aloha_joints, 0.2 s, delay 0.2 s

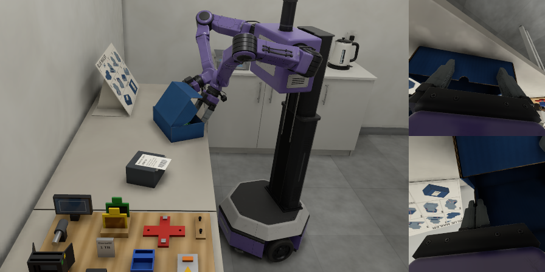R joints 104 39 40 126 -162 -80 147, 534 -131 124, 91 14 -39, -16 99 -1, 6. L joints 107 3 52 111 -96 -76 148, 443 -5 59, 51 8 -86, -15 99 0, 94. Torso joints 750. Base. Camera 920 1481 793, -29 -83 -47, -95 30 6
[1.871, 0.045, 0.900, 1.929, -1.672, -1.326, 2.586, 1.00, 1.824, 0.680, 0.702, 2.196, -2.823, -1.392, 2.560, 0.06, 0.750, 0.000, 0.000, 0.000]

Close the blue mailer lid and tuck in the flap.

[1.914, 0.077, 0.905, 1.961, -1.675, -1.315, 2.554, 1.00, 1.767, 0.630, 0.741, 2.109, -2.820, -1.418, 2.596, 0.00, 0.750, 0.000, 0.000, 0.000]
